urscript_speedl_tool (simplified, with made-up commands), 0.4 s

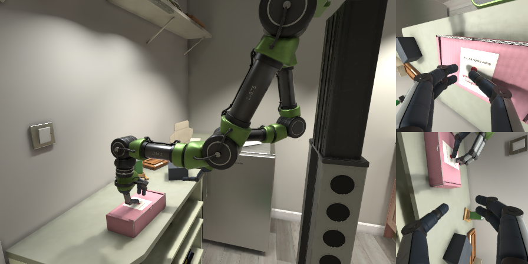R -69 389 914, -92 40 0, -39 -91 16, 50, tips 0 -34 145, 12 33 146, -12 33 147. L -239 448 808, 17 82 55, -35 57 -75, 19, tips 0 21 148, 12 -16 147, -12 -16 147. Base. Camera 540, 0 23 97, 100 0 0

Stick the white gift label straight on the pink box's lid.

right: speedl(in_tool([-0.002, 0.000, 0.003, 0.00, 0.00, 0.00]), a=5)
right: rq_move(154)
right: set_thumb([0.000, 0.000, 0.000])
right: set_index([0.000, 0.000, 0.000])
right: set_middle([0.000, 0.000, 0.000])
left: speedl(in_tool([0.010, 0.027, -0.143, 0.00, 0.00, 0.00]), a=5)
left: rq_move(109)
left: set_thumb([0.000, 0.026, -0.011])
left: set_index([0.000, -0.034, 0.000])
left: set_middle([0.000, -0.032, 0.000])
set_base([0.001, 0.000, 0.002])
